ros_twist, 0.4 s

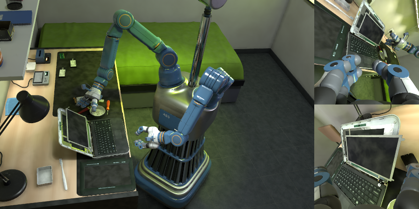R 509 -362 147, 81 9 -58, -24 -85 -47, 115, tips 0 -85 106, 15 84 108, -15 87 107. L 512 -2 159, 22 -88 -42, -47 -47 75, 20, tips 0 22 116, 15 -20 117, -16 -21 118. Camera 1386 570 1324, -65 -37 -67, -56 82 9

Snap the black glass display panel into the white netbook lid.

right_twist: {linear: {x: 0.072, y: 0.044, z: -0.032}, angular: {x: -0.36, y: 0.38, z: -0.40}}
right_gripper: {position: 0.115}
right_thumb: {thumb_x: 0.000, thumb_y: 0.003, thumb_z: 0.000}
right_index: {index_x: 0.000, index_y: 0.002, index_z: 0.001}
right_middle: {middle_x: 0.000, middle_y: -0.002, middle_z: 0.001}
left_twist: {linear: {x: -0.022, y: -0.065, z: -0.034}, angular: {x: 0.31, y: -0.34, z: -0.53}}
left_gripper: {position: 0.020}
left_thumb: {thumb_x: 0.000, thumb_y: 0.000, thumb_z: 0.000}
left_index: {index_x: 0.000, index_y: 0.000, index_z: 0.000}
left_middle: {middle_x: 0.000, middle_y: 0.000, middle_z: 0.000}
